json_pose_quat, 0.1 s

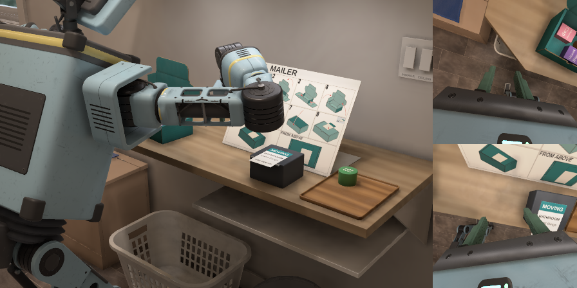R 425 -328 158, 23 5 -97, 30 -95 2, 78. L 394 319 159, 35 -1 -94, 0 -100 1, 41. Base. Camera -896 -1200 738, 75 54 -38, 58 -82 -2
{"right": {"position": [0.425, -0.328, 0.158], "rotation": [0.009, -0.982, -0.150, -0.116], "gripper": 0.078}, "left": {"position": [0.394, 0.319, 0.159], "rotation": [0.003, 0.984, 0.000, 0.177], "gripper": 0.041}, "base": [0.000, 0.000, 0.000]}

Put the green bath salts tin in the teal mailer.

{"right": {"position": [0.429, -0.381, 0.156], "rotation": [0.008, -0.978, -0.180, -0.108]}}
